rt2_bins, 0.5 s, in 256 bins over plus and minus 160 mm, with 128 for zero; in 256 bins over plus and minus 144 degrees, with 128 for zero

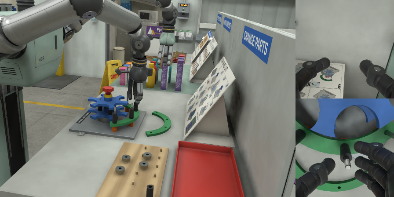R 503 44 106, -3 5 -100, -40 91 6, 26, tips 0 -23 145, 23 21 147, 0 22 146, -23 21 147. L 589 327 214, 0 -1 -100, 0 100 -1, 41, tips 0 30 145, 23 -102 129, 0 -28 146, -23 -100 131. Base. Camera 704 -1021 495, -13 93 -34, 98 16 6

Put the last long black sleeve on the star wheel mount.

0 148 62 151 127 128 128 193 128 128 128 128 128 128 128 128 128 128 128 128 128 128 128 128 128 128 172 128 128 128 128 128 128 128 128 128 128 128 128 128 128 128
